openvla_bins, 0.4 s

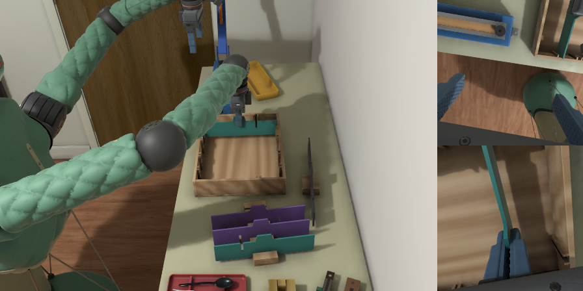R 70 -81 1543, 8 78 62, 4 -62 78, 3. L -76 -355 1534, 8 79 61, -14 62 -77, 110. Camera 977, -8 -79 -61

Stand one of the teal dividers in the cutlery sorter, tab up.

129 134 133 128 128 128 0 128 128 128 128 128 128 255
